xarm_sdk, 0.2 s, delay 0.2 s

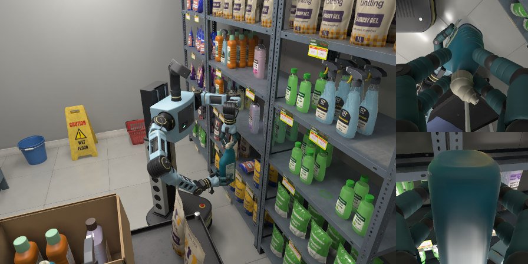R 428 -90 779, 52 85 0, -85 52 0, 50, tips 19 -32 131, 19 34 131, -19 33 131, -19 -33 131. L 430 -73 981, 0 0 -100, 100 0 0, 21, tips 18 19 131, 19 -19 131, -19 -19 131, -19 20 131. Camera 918 -1348 1772, -42 78 -46, 89 46 -4
right.set_servo_cartesian([427.8, -90.4, 778.5, 54.1, 89.7, 112.7])
right.set_gripper_position(379)
right.move_thumb(19.0, -32.2, 130.7)
right.move_index(18.6, 33.8, 131.2)
right.move_middle(-18.6, 33.2, 131.1)
right.move_ring(-18.6, -32.6, 131.2)
left.set_servo_cartesian([430.1, -72.6, 980.8, 180.0, -0.1, 90.0])
left.set_gripper_position(162)
left.move_thumb(18.5, 18.7, 130.8)
left.move_index(18.6, -18.7, 130.7)
left.move_middle(-18.6, -19.2, 131.3)
left.move_ring(-18.6, 19.6, 131.3)

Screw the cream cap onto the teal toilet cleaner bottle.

right.set_servo_cartesian([427.5, -91.0, 780.8, 64.6, 89.6, 126.7])
right.set_gripper_position(268)
right.move_thumb(18.6, -6.6, 122.9)
right.move_index(19.6, -6.2, 115.3)
right.move_middle(-17.6, -6.7, 115.2)
right.move_ring(-17.6, 5.4, 116.2)
left.set_servo_cartesian([443.2, -78.8, 979.0, 180.0, -0.2, 40.1])
left.set_gripper_position(163)
left.move_thumb(18.5, 18.6, 131.2)
left.move_index(18.6, -19.3, 130.5)
left.move_middle(-18.6, -6.5, 127.3)
left.move_ring(-18.6, 5.7, 126.3)
